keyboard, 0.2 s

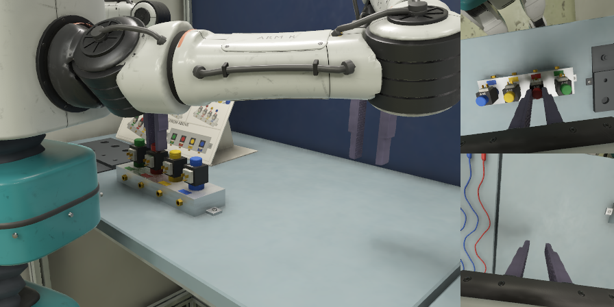R 228 203 696, 0 100 0, -70 0 72, 36. L -157 248 922, 0 100 0, -70 0 72, 23. Base. Camera 339, 0 28 96, 100 -1 0

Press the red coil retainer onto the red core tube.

L> f1 x23
